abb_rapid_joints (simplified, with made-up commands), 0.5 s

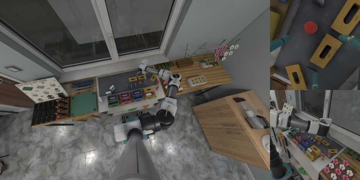R joints 73 42 -93 87 80 -78 46, 599 -261 827, -8 0 -100, 100 0 -8, 146, tips 0 -79 200, 68 40 200, -69 40 200. Torso joints 430. Base. Camera 38 -21 1929, 35 -8 -93, -22 -97 0
MoveAbsJ [72.5,42.2,-92.5,86.8,80.1,-78.2,45.8], v10, fine, tool0;
g_MoveTo 145.9;
Set_thumb [0.0,-79.3,199.6];
Set_index [68.5,39.7,199.5];
Set_middle [-68.8,39.9,199.8];
Set_torso [429.9];
Set_base [0.0,0.0,0.0];

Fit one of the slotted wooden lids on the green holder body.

MoveAbsJ [71.3,39.1,-92.2,80.2,83.3,-79.2,41.2], v60, fine, tool0;
g_MoveTo 146.3;
Set_thumb [0.0,-79.5,199.5];
Set_index [68.8,40.0,199.5];
Set_middle [-69.0,40.4,199.7];
